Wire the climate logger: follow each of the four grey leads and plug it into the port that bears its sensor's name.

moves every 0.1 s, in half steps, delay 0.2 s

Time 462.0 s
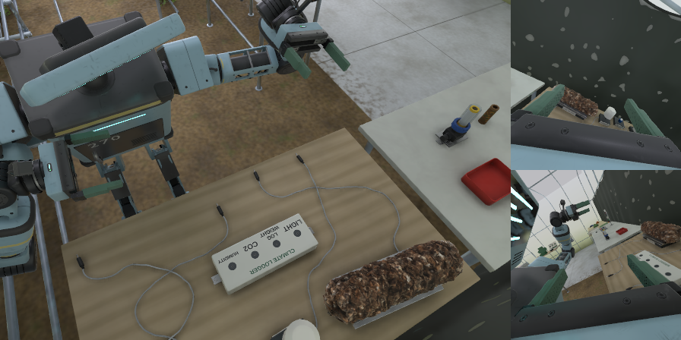C557 R429638344591509540536525410110e351704312 L542608383550515415418477448110e531663472

hold
B500501500
B499504500
B498508500
B497512500
B496516500
B495520500
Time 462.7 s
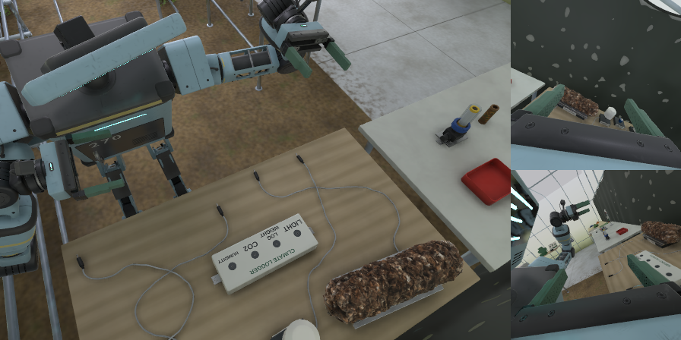C557 R431638345591509540537525410110e354704315 L544608384550515415418477448110e534663474

B495523500
B494526499
B493528499
B492531500
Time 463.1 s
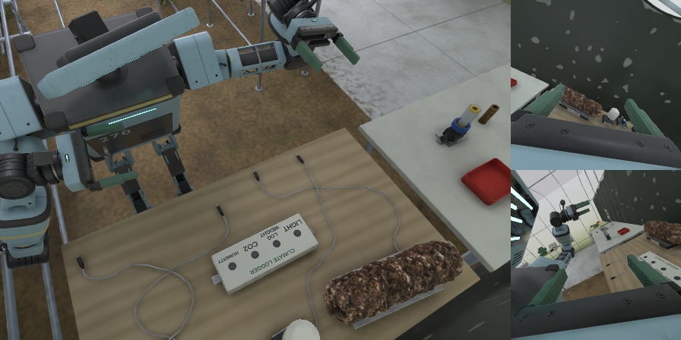C557 R438638352591509540536525410110e361704321 L551608391550515415418477448110e541663480

B492533500
B492535500
B492536500
B491537500
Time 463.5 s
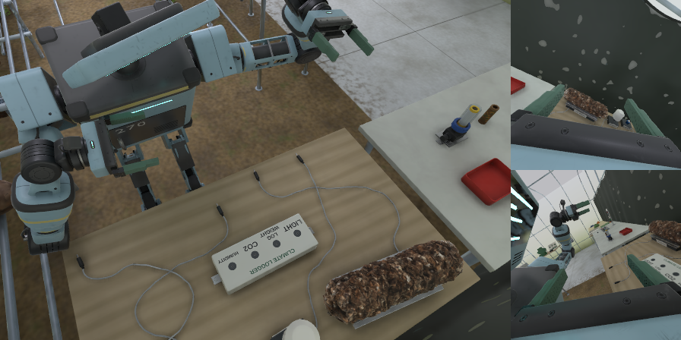C557 R447638360591509540536525410110e369704329 L560608399550515415418477448110e550663488

B491537499
B491537499
B491537500
B491537500
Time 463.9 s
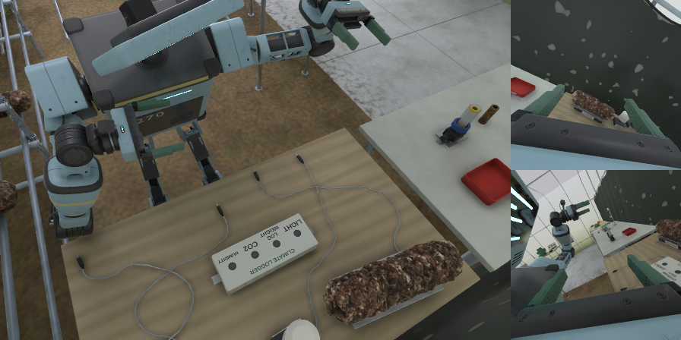C557 R461638372591509539536525410110e385704343 L575608411550515415418477448110e565663501

B492535500
B492533499
B492532499
B493530500
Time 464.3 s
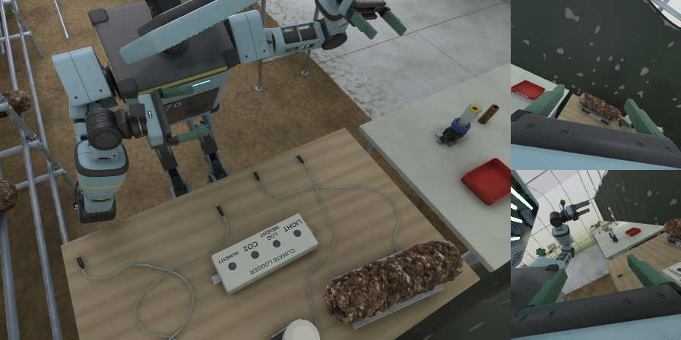C557 R474638383591509539536525410110e397704353 L587609422550515415418477448110e578663512

B494526500
B494523500
B495520500
B496517500
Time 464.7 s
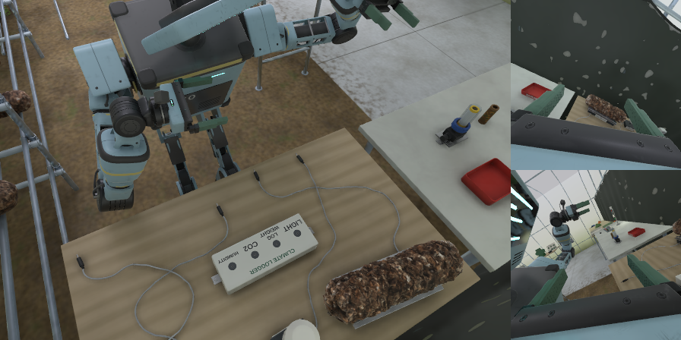C557 R483638391592509539536525410110e404704360 L596609430550515415418477448110e585663518

B497514500
B498510500
B499505500
hold
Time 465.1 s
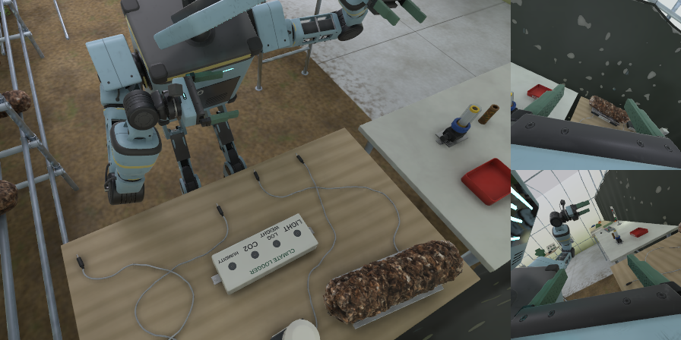C557 R489638397592509539536525410110e411704366 L603609435550515415418477448110e592663524

hold
hold
hold
R489500495 L493514495500504500496
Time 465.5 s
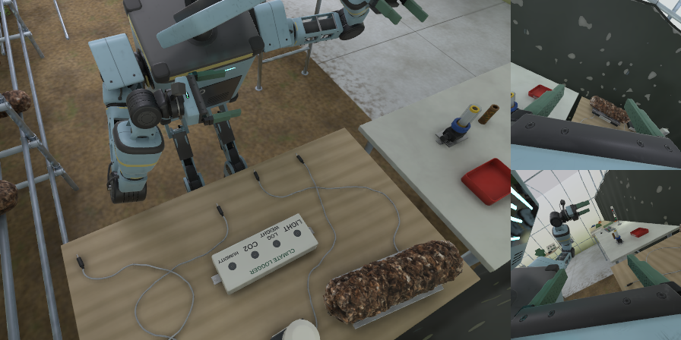C557 R489638397592509539536525410110e411704366 L603608436550515415418477448110e592663524

R473500486 L480530487500510500491
R451500472 L464552473500520500500
R431500464 L453570467502526501496
R422500460 L452576466512526503500
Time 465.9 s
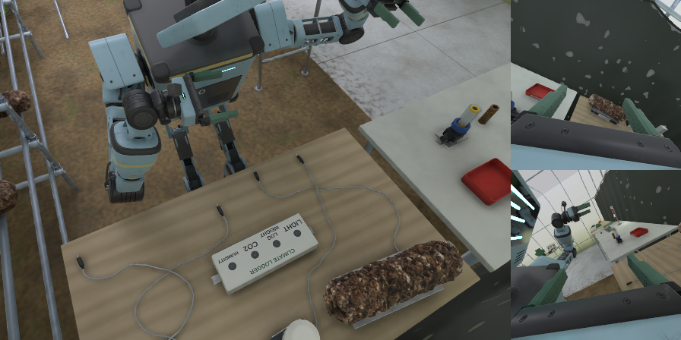C557 R485638395592509539536525410110e406704366 L600613434545515412415477453101e593672518

R418500458e449510508 L454572469524526506496
R416500457e452508510 L456568475529524508500
R419500456e452504510 L460566476530524506495
R426500459e458502510 L460566476531524505500
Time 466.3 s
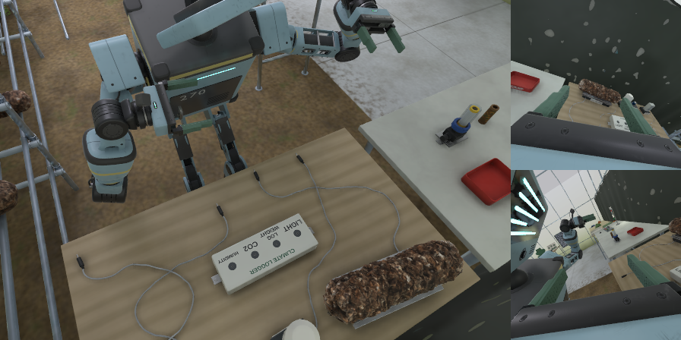C557 R467638386592509539536525410110e394707368 L589629427526526407408479468093e593680515

R438500467e468500508 L460568476533522504496
R458500477e479498504 L459568478533520504500
R473500486e488498503 L459568478532518503495e506464502
R487500494e495498502 L461568479532518501500e508480475
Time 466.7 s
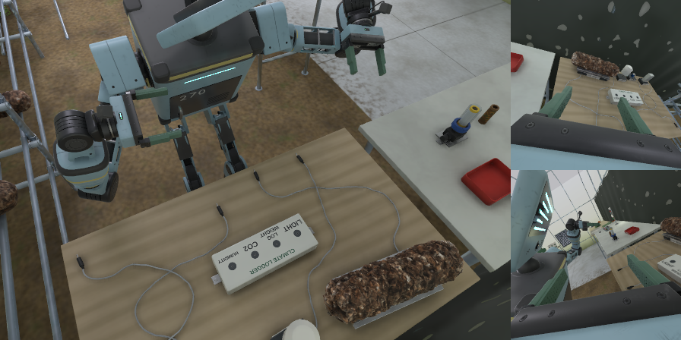C557 R452638378592509539536525410110e386707369 L580644421509549413404482480084e593674517

L463568480535518500496e511494448
L462570482537514501500e511510433
L462570482538512499496
L462570482536510498500
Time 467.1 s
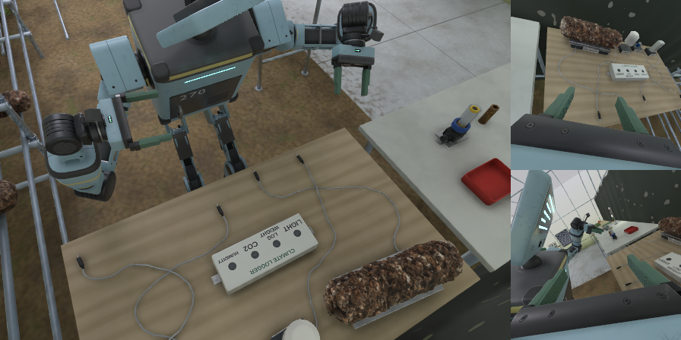C557 R450638377591509539536525410110e386707370 L572660417498570428402485488075e596672508

L464568482538508499495
L466566483538506499500e498502429
L467566486538502499496e499486443
L470564489538498497500e499480447
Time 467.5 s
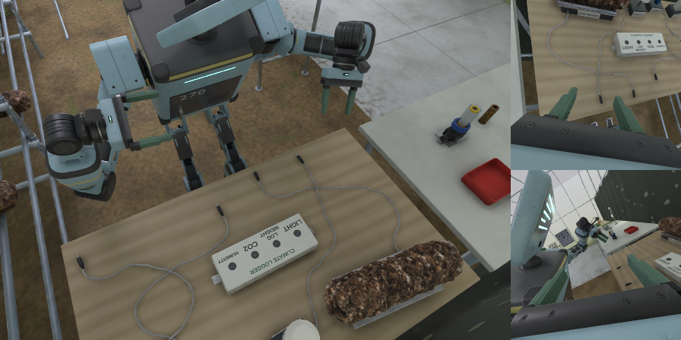C557 R450638377591509539536525410110e386707370 L563675413494587451401488492066e596675491

L472560488538496499496e495480446
L474558489537494501500e493480447
L475556492537492501495e490480448
L476552494537490501500e489480450
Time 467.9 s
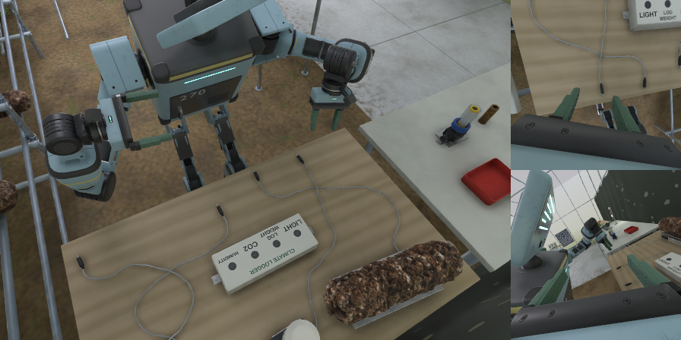C557 R450638377591509539536525410110e386707369 L558687410495597475401492488058e595671481

L478550495536488502496e490478457
L482548497535486504500e488480458
L484542497533484505495e488480462
L484540497532482507500e487480464
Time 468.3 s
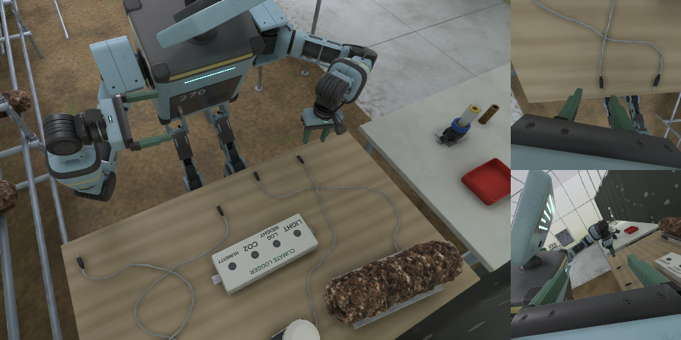C557 R450638377591509539536525410110e386707370 L552699409495600503402496479049e593667470

L485538500534482508496e486482466
L487534501531482509500e486482468
L488532502530482511500e488494473
L492528503526482509500
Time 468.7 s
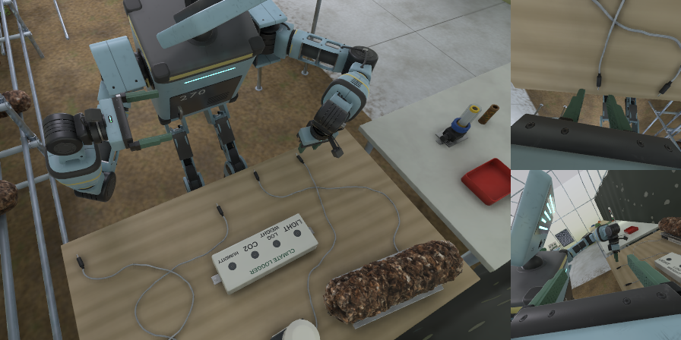C557 R450638377591509539536525410110e386707370 L549709408486594530407498463040e590662460

L495522502523484508500
L497514501517490507500
L497510501508494506500
hold
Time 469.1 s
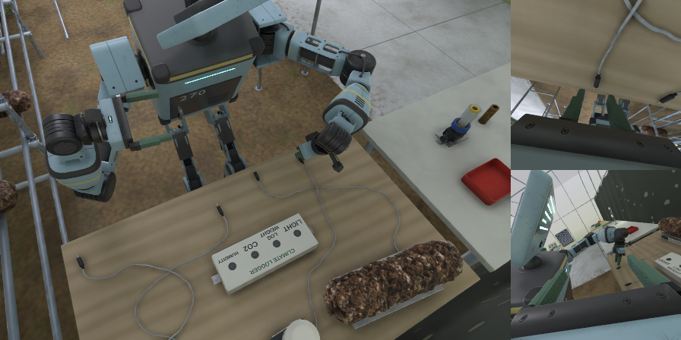C557 R450638377591509539536525410110e386707369 L547714409476586544412500452040e588664457

hold
L500500500500500500500
hold
L499502502
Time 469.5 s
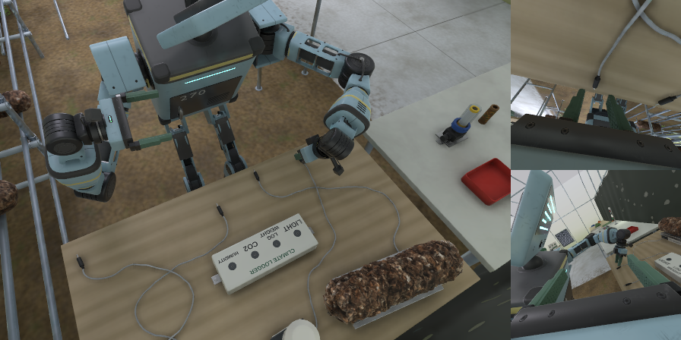C557 R450638377591509539536525410110e386707369 L547716409473584547413500450040e587665456

L500510504
L499520508503502499500
L499530508
L499536506
L500530504
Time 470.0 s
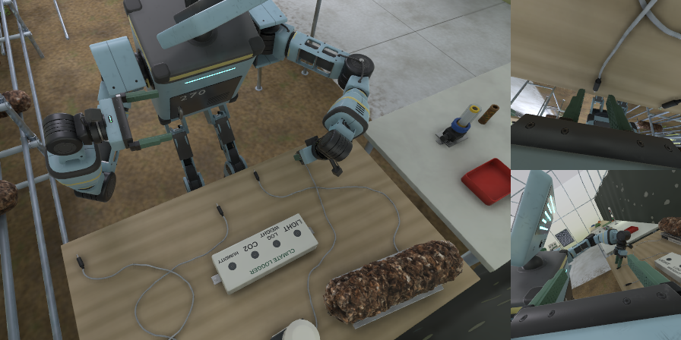C557 R450638377591509539536525410110e386707369 L547719410473584548413501451040e587666456

L499520502
hold
hold
L500500500500500500460
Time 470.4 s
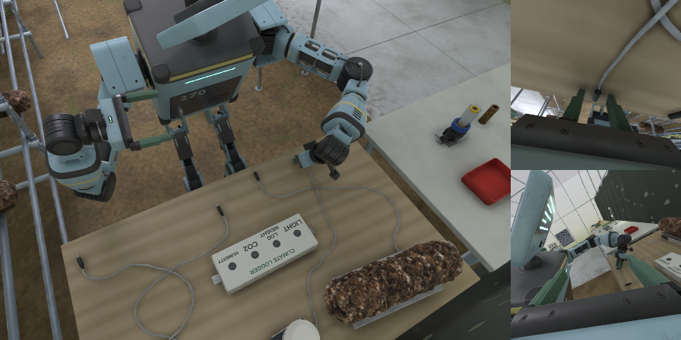C557 R450638377591509539536525410110e386707369 L546724411473583548413501451040e587670457

hold
hold
hold
hold
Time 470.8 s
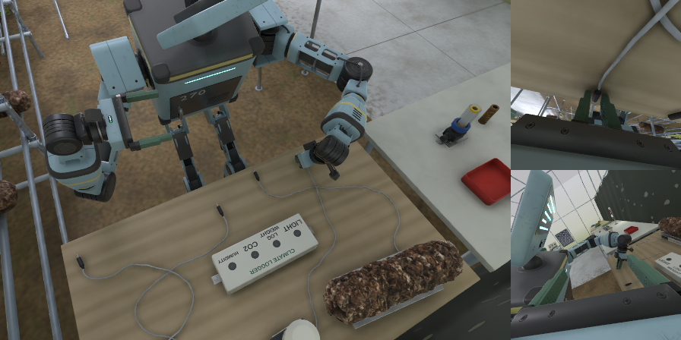C557 R450638377591509539536525410110e386707369 L546724411473583548413501451011e587670457

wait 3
L499490497496500498500
L496478494492502499500e503480503
R500500500 L490466483483504495500
L482462471472506490500
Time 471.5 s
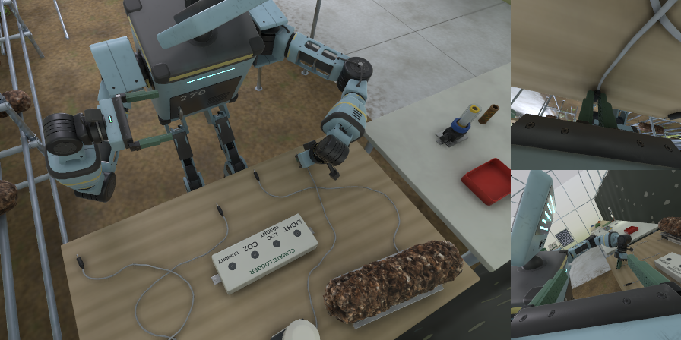C557 R450638377591509539536525410110e386707369 L546723410474585547413500451010e588668457

L472462459465506489500
L463460449465506489500
L455464437465508489500
L448468429464508489500e477474462
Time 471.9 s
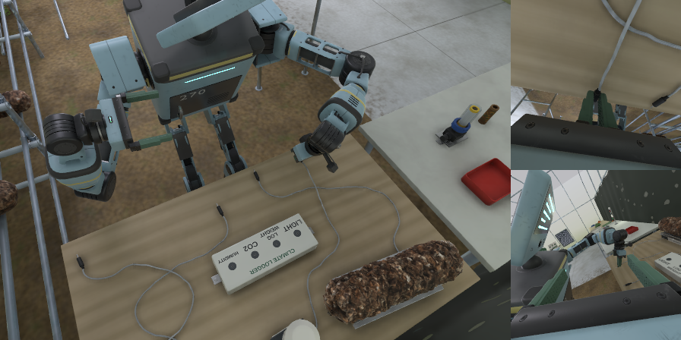C557 R450638377591509539536525410110e386707370 L543716405481593531411497454010e588663457

L442468423464506489500e470472454
L438470417464506489500e460476446
L436476411465506489500e455482443
L434480411465506489500e450486444
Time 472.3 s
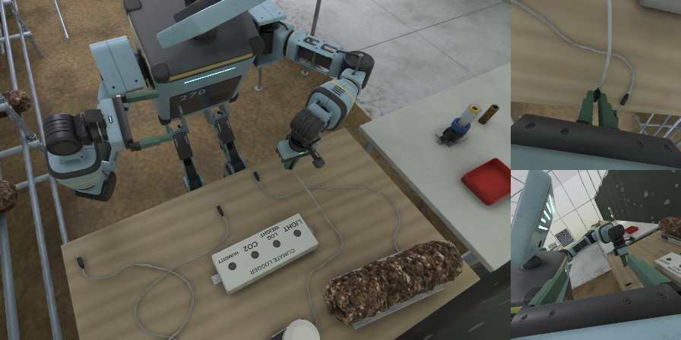C557 R450638377591509539536525410110e386707370 L531708389491599506408494461010e583658448

L435482409465506489500e447486447
L436484407465506489500e441488446
L436486407465506489500e439492450
L436490405465506489500e436494453
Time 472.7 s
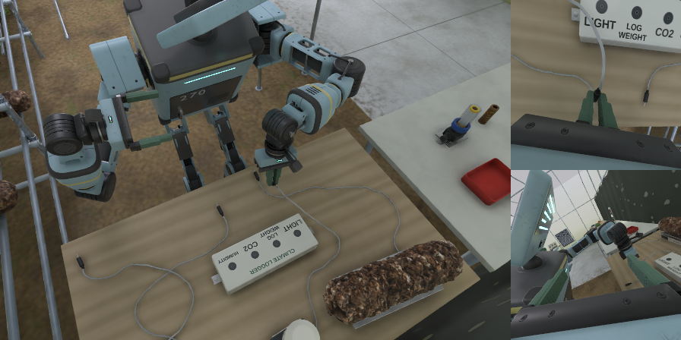C557 R450638377591509539536525410110e386707370 L515703367500597477406492468010e568653432

L439492404464508489500
L443494406464508489500
L448500408464506489500
L456502411464506489500
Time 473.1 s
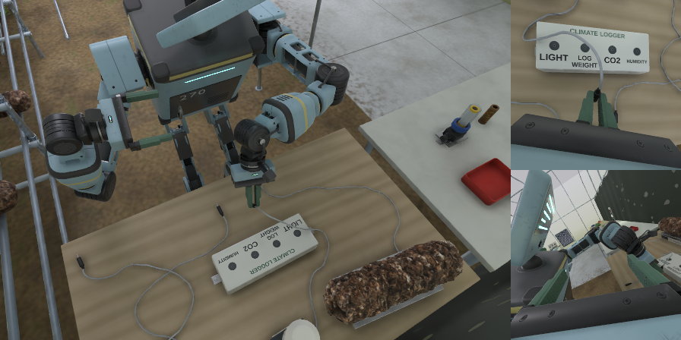C557 R450638377591509539536525410110e386707370 L501700345506588452403493476010e554653422

L463506419464506487500
L471508426464506489500
L481512437465506489500
L493514451472506490500
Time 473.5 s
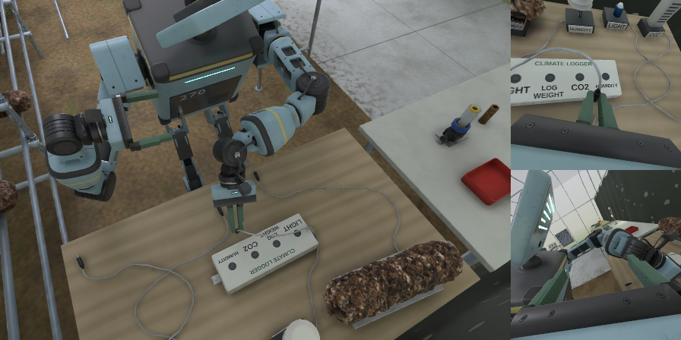C557 R450638376591509539536525410110e386707370 L492701327510571430402497482010e542657417

L500510470481504494500
L503508484488502497500
L501504492
L501502498498500499500
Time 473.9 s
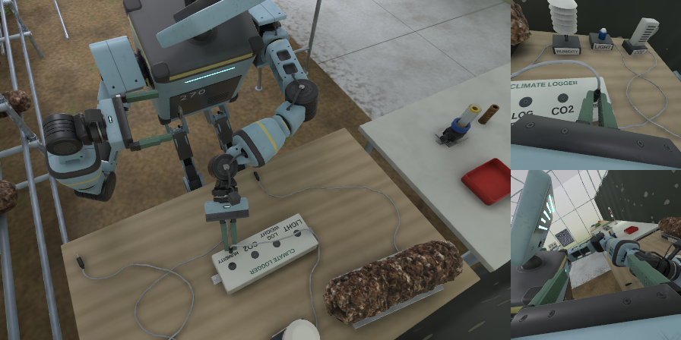C557 R450638376591509539536525410110e386707370 L490703318511557419401499486010e539660416

hold
hold
hold
hold
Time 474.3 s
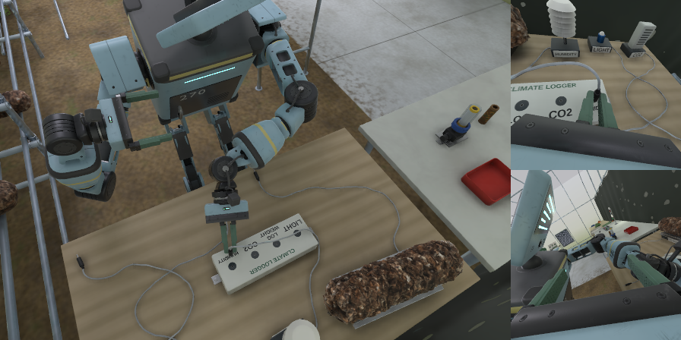C557 R450638377591509539536525410110e386707370 L490703317511555417401499486010e538661416

L503500493
L505502485
L503508477501500498500
L505514474499500497500
L502518481
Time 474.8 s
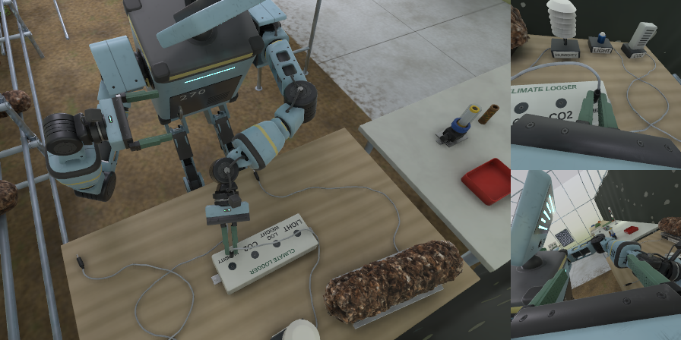C557 R450638377591509539536525410110e386707370 L491704314511555417401500486010e536662415

L501518492
L501516498
L500516500
L500518500
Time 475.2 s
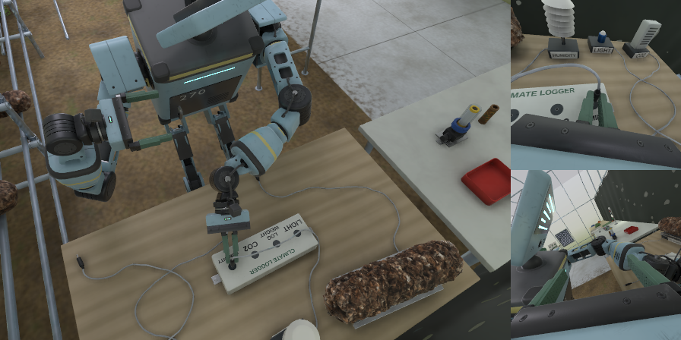C557 R450638376591509539536525410110e386707370 L491707311512554417401500486010e534665415

L500524500
L502528501502500501500
L502530501506500501500
L502534501
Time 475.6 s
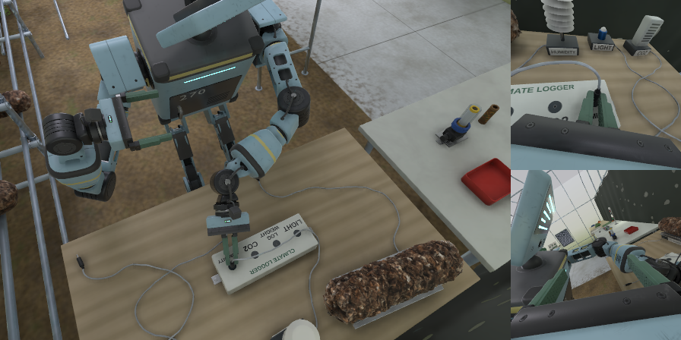C557 R450638377591509539536525410110e386707370 L491710311512554417401500486010e534666415

L502532501
L502534501508500501500
hold
hold
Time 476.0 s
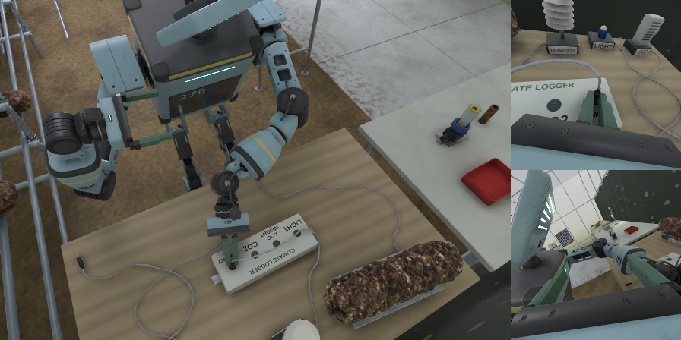C557 R450638377591509539536525410110e386707370 L491712311512553416401500487010e533668415

L503520499506500501500e493496495
L503508499
L503502499504498500500
L503498499
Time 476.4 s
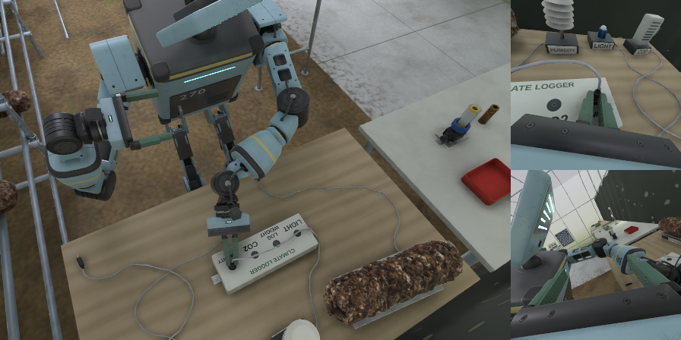C557 R450638377591509539536525410110e386707370 L491712311511554416401500487010e534666415

L503496499500500500500
hold
hold
L503496499498498499520
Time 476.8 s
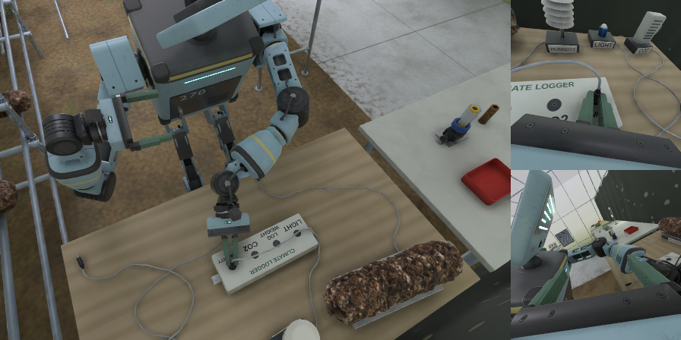C557 R450638376591509539536525410110e386707370 L491712311511555417401500487010e534666414

hold
hold
hold
hold
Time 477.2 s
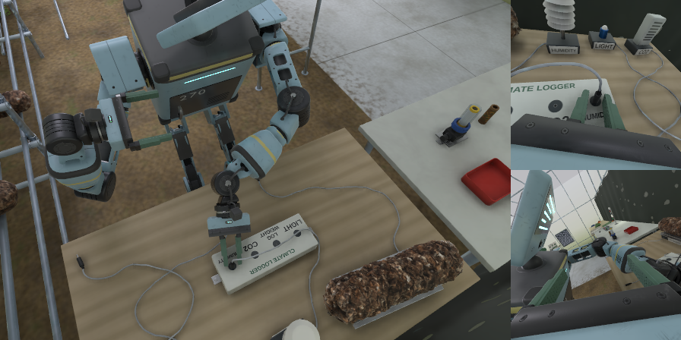C557 R450638377591509539536525410110e386707370 L491711311512554417401500486030e534666414

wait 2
L499494513502500501500
L497486527504500500500
L498480545515500505500
L501482557527498507500
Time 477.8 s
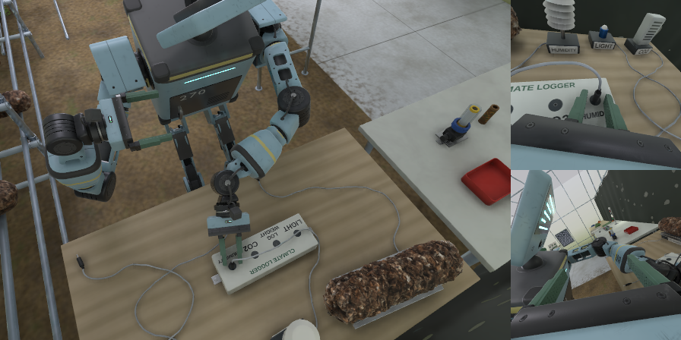C557 R450638376591509539536525410110e386707370 L491711312512555417401500486030e535665415

L506482568534496508500
L508486573537496510510
L512488577537496510500
L515490581538496508500
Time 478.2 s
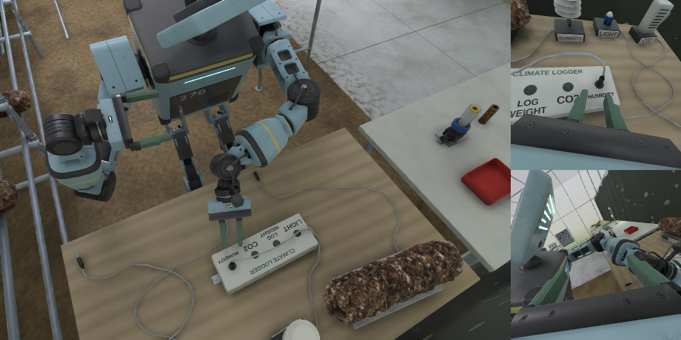C557 R450638377591509539536525410110e386707370 L491707324510569428401498484030e541659417

L517494581538496508500
L519498582539494510500
L523500584539494510500
L523502582537496510500e535490520
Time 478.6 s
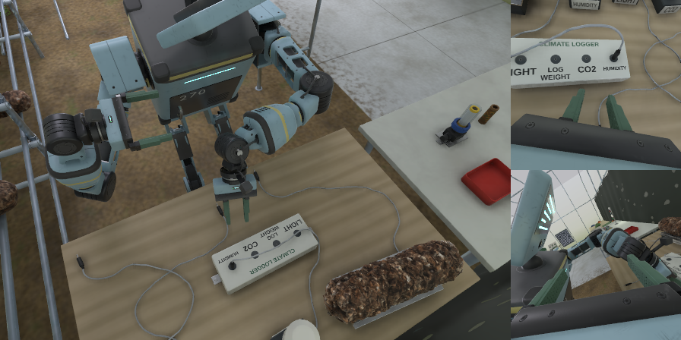C557 R450638377591509539536525410110e386707370 L494704342507586450402496481040e549655420

L524506580538496508500e531496518
L522506579538496508500e530504517
L521512577539496510500
L523514573539496510500
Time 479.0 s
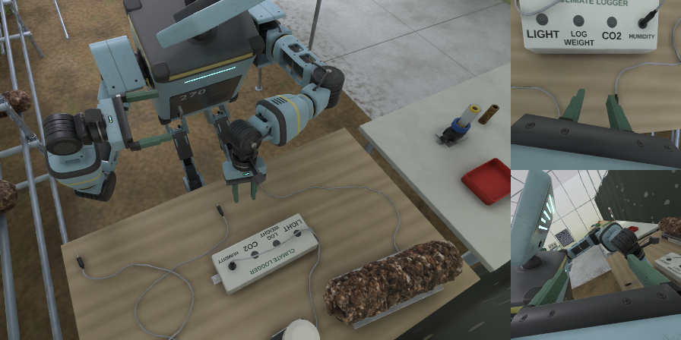C557 R450638377591509539536525410110e386707370 L499705362501598479403496475040e558654425

L523518569537494510500
L521518563537494510500
L519522556538496508500
L515524550538496508500
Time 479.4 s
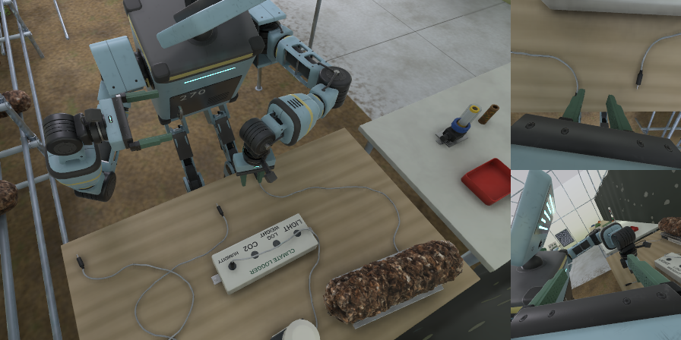C557 R450638377591509539536525410110e386707370 L504708378493600507405496470040e563659428

L512528542537496510500
L510530537535496509500e498526499
L506530527532496507500
L502524516527496507500
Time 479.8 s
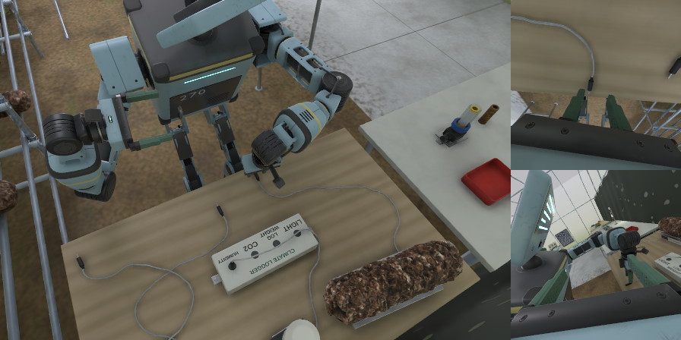C557 R450638377591509539536525410110e386707370 L507714388486593534406498467040e564665429

L500518509520498504500
L500512504512500503500
hold
L500502500
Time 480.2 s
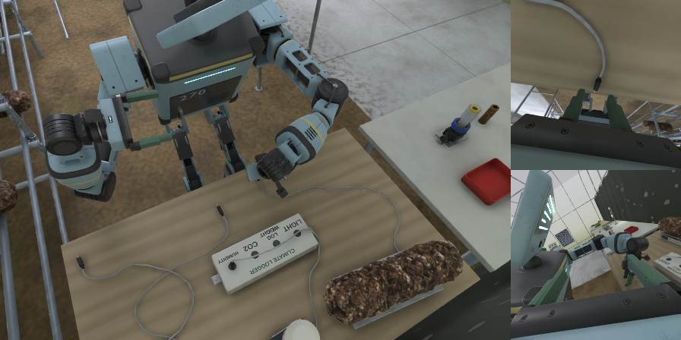C557 R450638376591509539536525410110e386707369 L508718392481584550407500464040e562670428

hold
hold
L500508500
L500514500
L500522500
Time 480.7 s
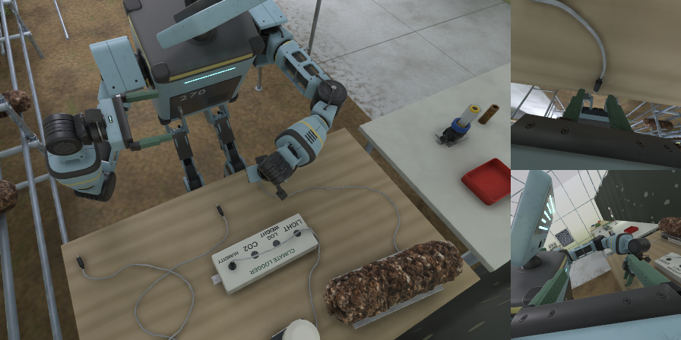C557 R450638377591509539536525410110e386707370 L508719392481584551407500464040e562670428

L500524500
L500520500
L500512500
hold
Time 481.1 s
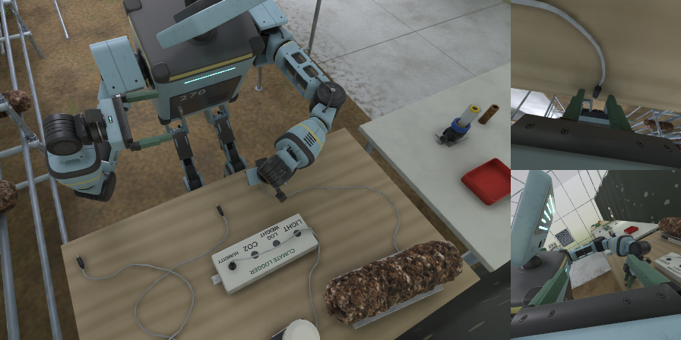C557 R450638376591509539536525410110e386707370 L508724392480584551407500464040e561673428

L500502500
L500500500500500500460
hold
hold
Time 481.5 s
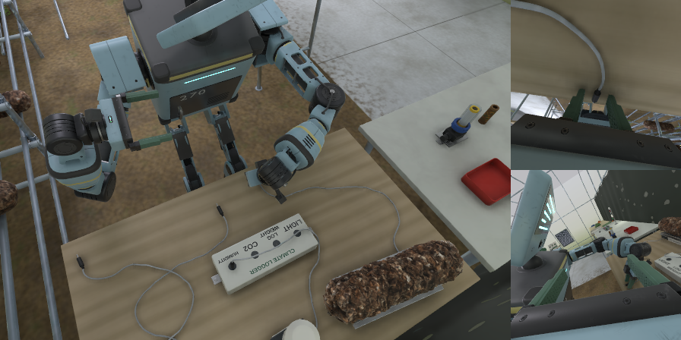C557 R450638377591509539536525410110e386707370 L508725392481584551407500465040e561673428

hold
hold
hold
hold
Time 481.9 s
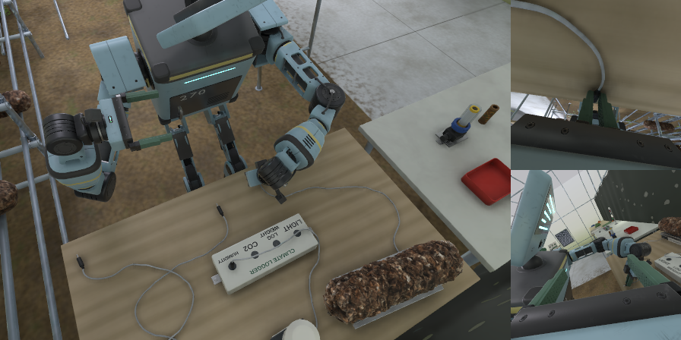C557 R450638377591509539536525410110e386707370 L508725392481584551406500465010e561673428

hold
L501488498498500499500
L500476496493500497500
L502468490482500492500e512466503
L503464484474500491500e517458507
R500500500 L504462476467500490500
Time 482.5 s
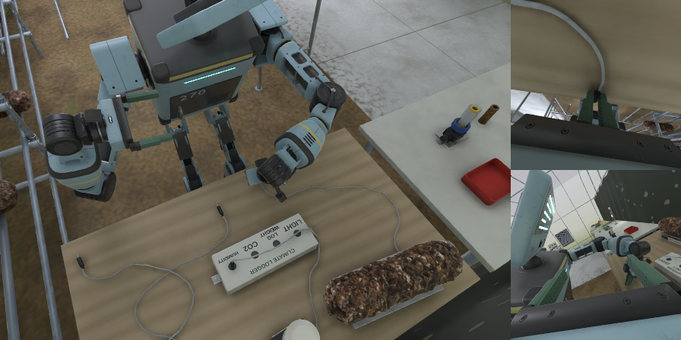C557 R450638376591509539536525410110e386707370 L508721391482586547406500465011e563669428

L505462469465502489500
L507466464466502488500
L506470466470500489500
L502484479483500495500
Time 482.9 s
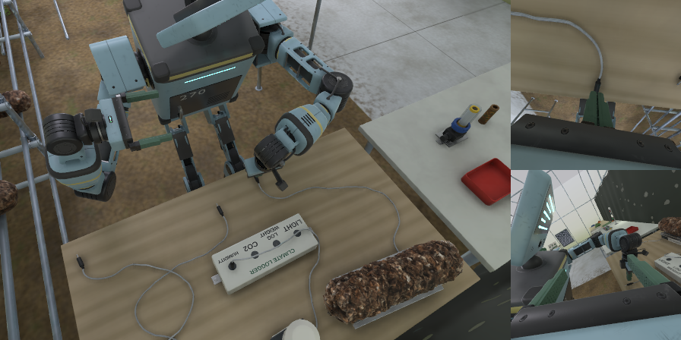C557 R450638377591509539536525410110e386707370 L509714386489596528406499465000e565663430

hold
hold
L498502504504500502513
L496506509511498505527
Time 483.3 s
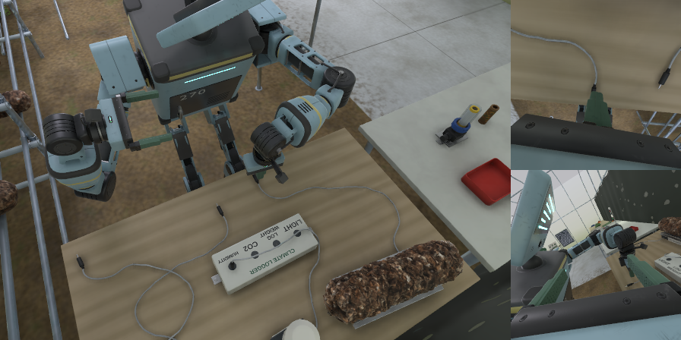C557 R450638376591509539536525410110e386707370 L510710382494599514406499466000e566659430

L495512517518496508500
L494516524526496509521
L492520525530496511500
L492522523532496512500
